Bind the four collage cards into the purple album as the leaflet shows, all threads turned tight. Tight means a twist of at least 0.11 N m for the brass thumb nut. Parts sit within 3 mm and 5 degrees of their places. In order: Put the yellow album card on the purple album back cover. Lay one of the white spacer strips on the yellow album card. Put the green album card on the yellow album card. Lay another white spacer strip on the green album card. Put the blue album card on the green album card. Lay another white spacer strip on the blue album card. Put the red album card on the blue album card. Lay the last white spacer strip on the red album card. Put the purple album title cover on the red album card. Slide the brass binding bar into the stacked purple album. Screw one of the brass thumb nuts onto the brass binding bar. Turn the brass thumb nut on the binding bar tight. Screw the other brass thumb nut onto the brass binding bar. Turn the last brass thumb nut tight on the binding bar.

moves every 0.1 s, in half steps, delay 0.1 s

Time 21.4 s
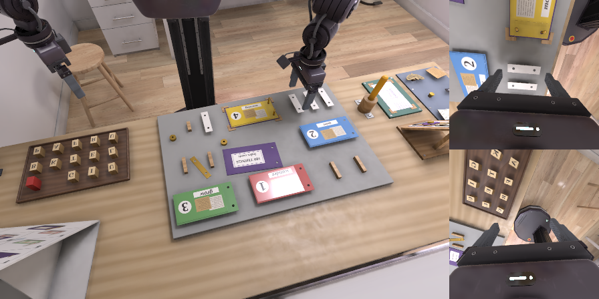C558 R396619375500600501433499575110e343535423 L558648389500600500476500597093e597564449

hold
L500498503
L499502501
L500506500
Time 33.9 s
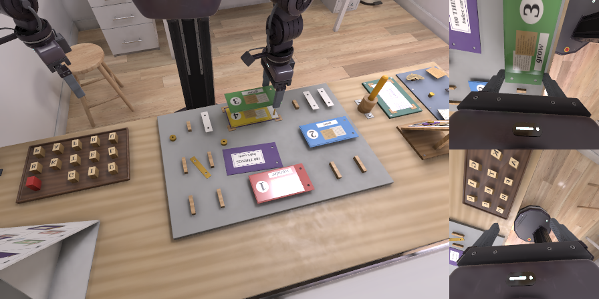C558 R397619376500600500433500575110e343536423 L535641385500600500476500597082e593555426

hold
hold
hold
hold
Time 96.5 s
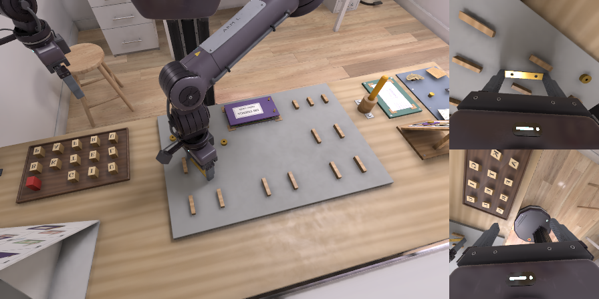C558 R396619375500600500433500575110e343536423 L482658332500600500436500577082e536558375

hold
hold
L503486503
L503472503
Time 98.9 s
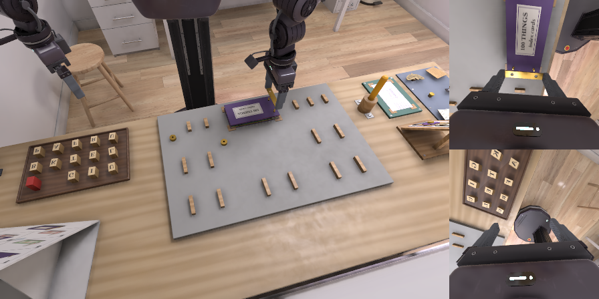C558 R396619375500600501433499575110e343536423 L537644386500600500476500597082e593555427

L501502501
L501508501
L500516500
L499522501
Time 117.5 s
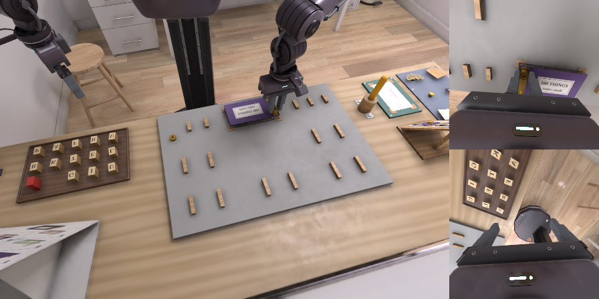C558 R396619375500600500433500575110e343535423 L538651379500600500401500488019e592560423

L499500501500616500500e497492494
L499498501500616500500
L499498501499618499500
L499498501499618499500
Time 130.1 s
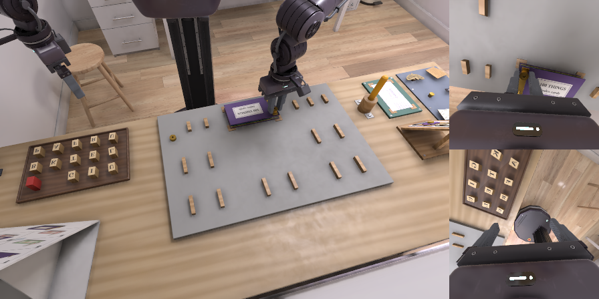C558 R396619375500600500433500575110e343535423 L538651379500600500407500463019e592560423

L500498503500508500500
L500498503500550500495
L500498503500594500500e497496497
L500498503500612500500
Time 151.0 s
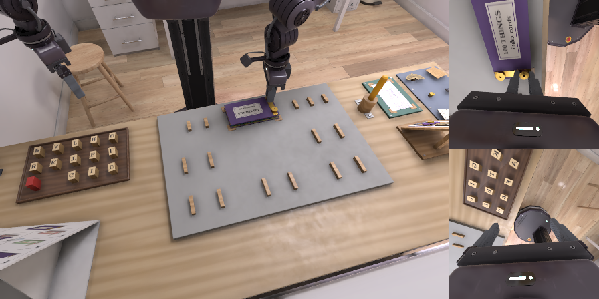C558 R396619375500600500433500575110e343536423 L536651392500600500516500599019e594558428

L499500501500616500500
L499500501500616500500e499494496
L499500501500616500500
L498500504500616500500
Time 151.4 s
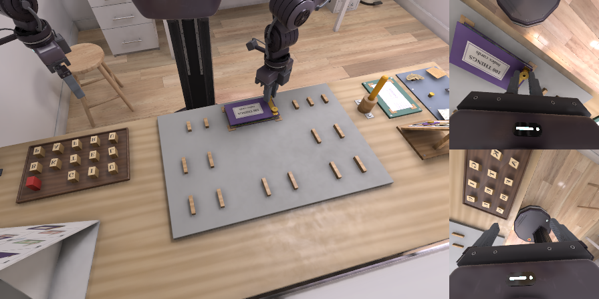C558 R396619375500600500433500575110e343535423 L536651391500600500586500551019e594557428

L498500504500616500500e499494496
L498500504500616500500
L500500503500618500500
L500500503500618500500
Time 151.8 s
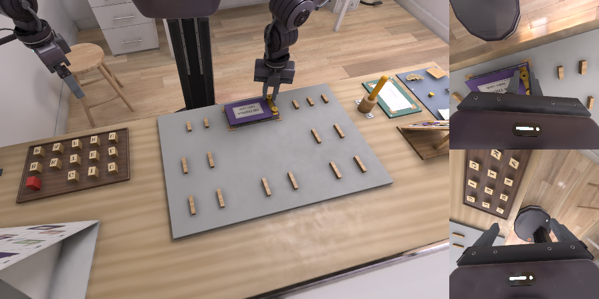C558 R396619375500600501433499575110e343535423 L535651391500600500594500466019e594556428

L500500503499616499500
L500500503499616499500
L500500503500616500500
L501500504500616500500
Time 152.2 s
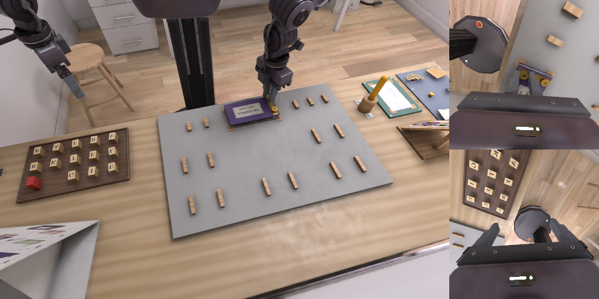C558 R396619375500600500433500575110e343535423 L535651392500600500533500406019e594557428

L501500504499616499500
L503500503499616499500
L501500501501608499511e498492491
L501500501501568499500
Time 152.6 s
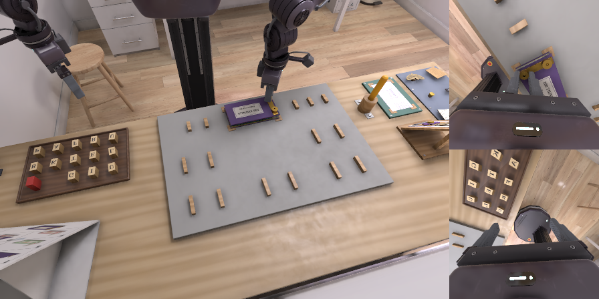C558 R396619375500600500433500575110e343535423 L535651392500600500449500414019e594557428

hold
hold
hold
hold
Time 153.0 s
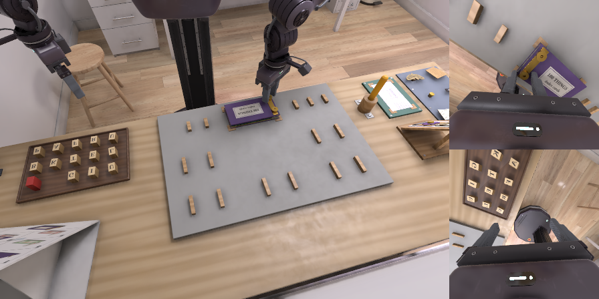C558 R396619375500600500433500574110e343535423 L535651392500600500433500426030e594557428

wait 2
L500498503499452501500
L501498501499402501500
L501500501500386500500
L500500500500384500500e499498496
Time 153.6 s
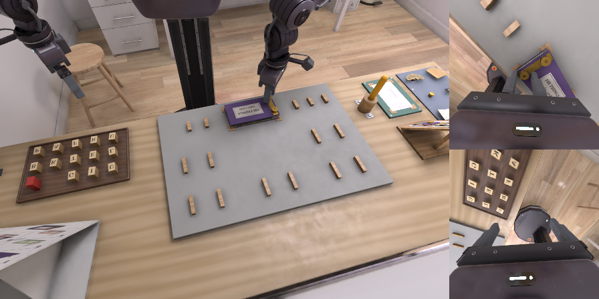C558 R396619375500600500433500575110e343535423 L535651392500600500464500407030e594557429

L499498501500384500500
L499496501500384500500
L500498503500384500500e501500499
L501500501500384500500
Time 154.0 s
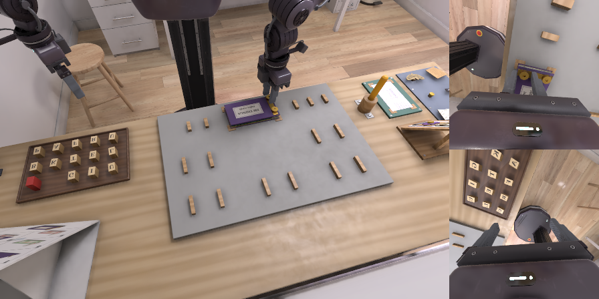C558 R396619375500600500433500575110e343536423 L535651392500600500549500413030e594558428

L500500500499382501500
L500500503499382501500e500498503
L500498503500384500500
L500498500500384500500
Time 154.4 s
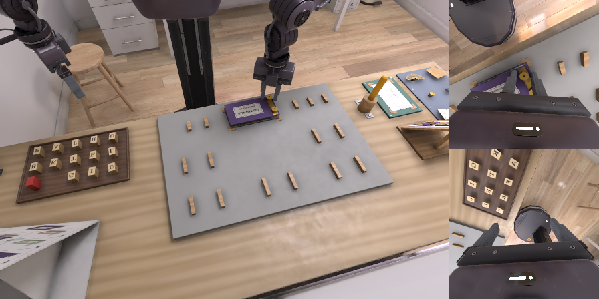C558 R396619375500600500433500575110e343536423 L535651392500600499599500483030e594558429

L500498503500384500500
L500498503500384500500
L500500503501384501500e497496494
L500500500499384501500
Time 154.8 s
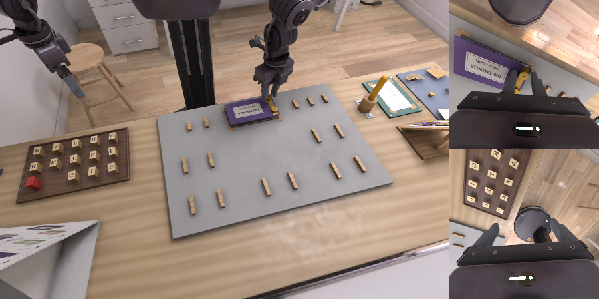C558 R396619375500600500433500575110e343535423 L535651392500600500568500573030e594558429

L500500500500384500500
L500498503500384500500
L500498503500382500500
L500498503500382500500e500496500
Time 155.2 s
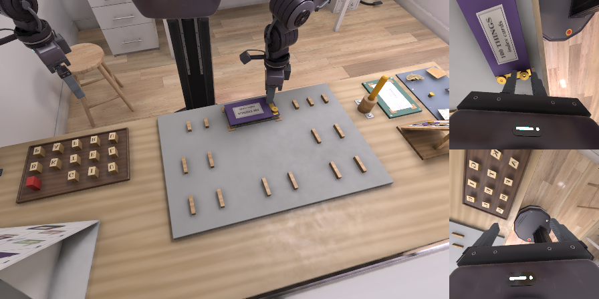C558 R396619375500600501433499575110e343535423 L535651392500600500487501599030e594559429

L500498503500384500500
L500498500499384501500
L499500501500384503500
L501500501501384501500e497498494
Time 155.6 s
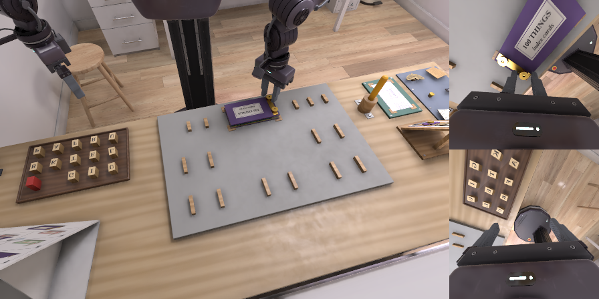C558 R396619375500600500433500575110e343536423 L535651392500600499415500553030e594560430

L500498503500382500500
L499498501500390500484
L500500503500434500500
L501498501500476500500
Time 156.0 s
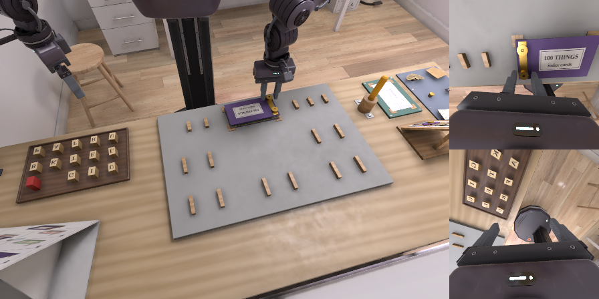C558 R396619375500600501433499575110e343535423 L535651392500600500403500475030e594560429

hold
hold
hold
hold
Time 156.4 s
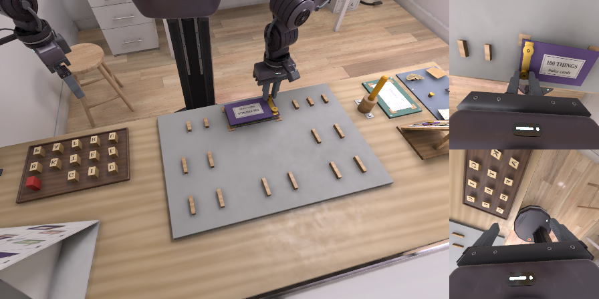C558 R396619375500600500433500575110e343535423 L535651392500600500405500470019e594560429

hold
L500500503500510500500
L500500503500550500500
L500500503500592500500e499494499
L499500501500612500500
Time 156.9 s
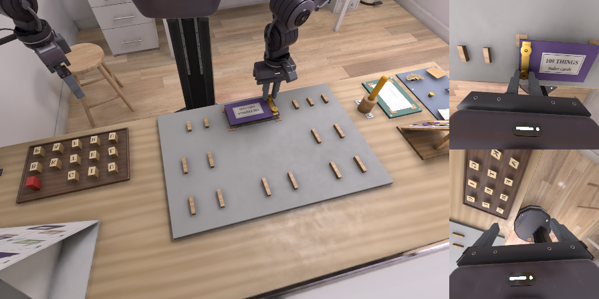C558 R396619375500600500433500575110e343535423 L535651392500600500401500486019e594560429

L499500501499616499500
L499500501499618499500
L500500503500618500500e497494494
L500500503500616500500
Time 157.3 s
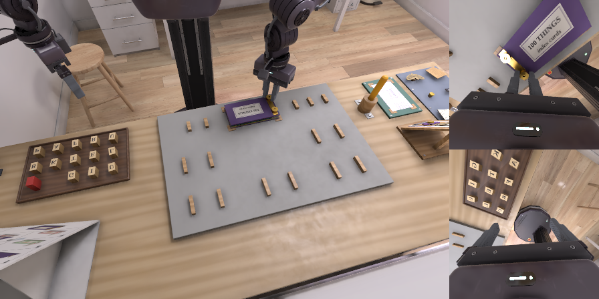C558 R397619375500600500433500574110e343535423 L535651392500600500433500574019e594559429

L500500503500616500500
L500500503500618500500
L499500501499618499500
L499500501499616499500e499494496
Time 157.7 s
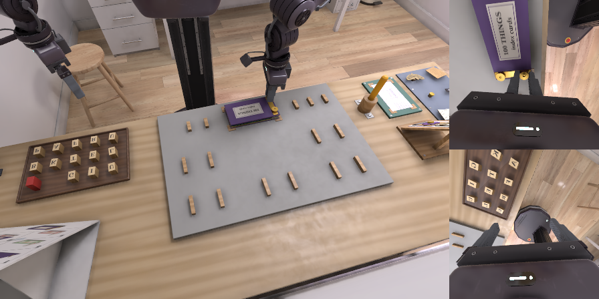C558 R396619375500600500433500575110e343535423 L535651392500600500515500599019e594559429

L499500501500616500500
L499500501500616500500
L500500503500616500500
L500498503500618500500e497492494
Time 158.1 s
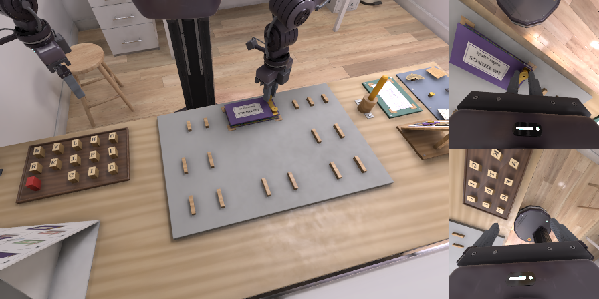C558 R396619375500600500433500575110e343535423 L535651392500600500580500560019e594559429

L500498503500618500500
L500500500499616499500
L500498500499616499500
L500498500500618500500
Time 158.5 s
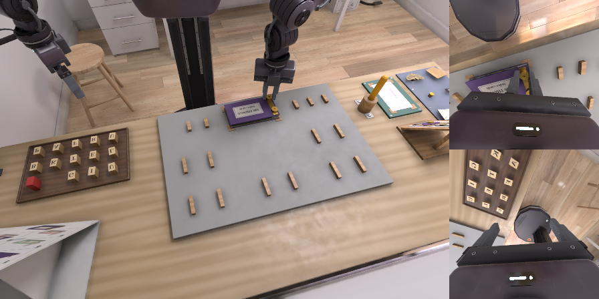C558 R396619375500600500433500575110e343535423 L535651392500600500597500476019e594558429

L500500503500618500500e499494499
L500498503500616500500
L500498503500616500500
L500498503500618500500
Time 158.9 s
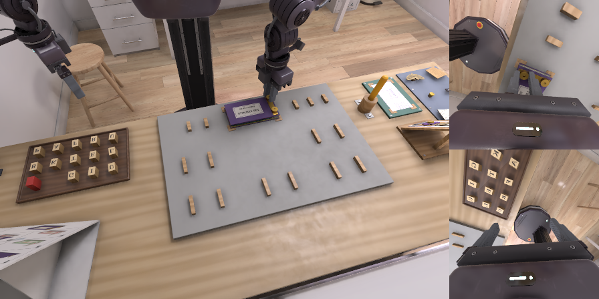C558 R396619375500600500433500575110e343535423 L535651392500600500533500405019e594558429

L500498503499618499500e497490494
L501498501499616499500
L500498500500608500512
L499498501500568500500
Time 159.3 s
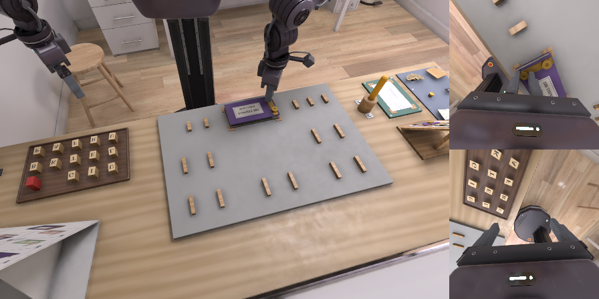C558 R396619375500600500433500575110e343535423 L535651392500600499457500410019e594557428

hold
L500498503500504500500
hold
hold
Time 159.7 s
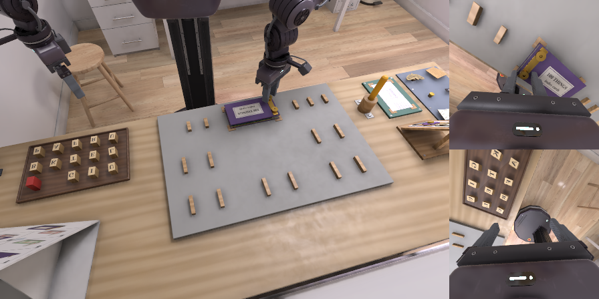C558 R396619375500600500433500575110e343535423 L535651392500600500432500427031e594557429

L500500500500450500500
L500500500500400500500
L500500503500384500500e497496494
L500500503500384500500
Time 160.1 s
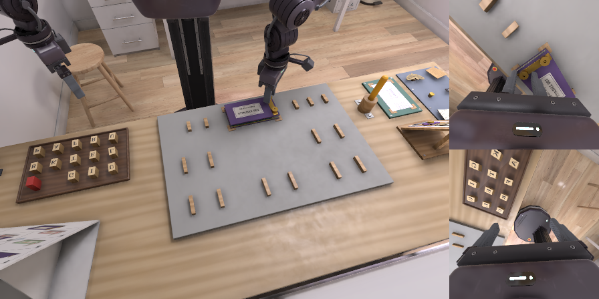C558 R396619375500600500433500575110e343535423 L535651392500600500473500404031e594557428

L499498501499382501500
L500498503500382500500
L501498501500382500500
L501500501500384500500e500500500
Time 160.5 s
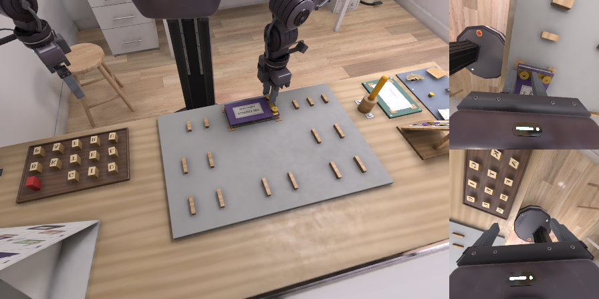C558 R396619375500600500433500575110e343535423 L535651392500600500549500413031e594558428

L500500503499384501500
L499498501500384500500
L500498503500382500500e498496491
L500500500500382500500
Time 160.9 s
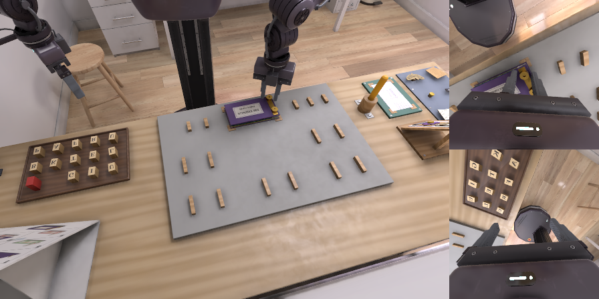C558 R396619375500600500433500574110e343535423 L535651392500600500600500493031e594558429

L499502501500384500500
L500500503500384500500
L500498503499382501500
Re503498500 L501498501499382501500e499496499
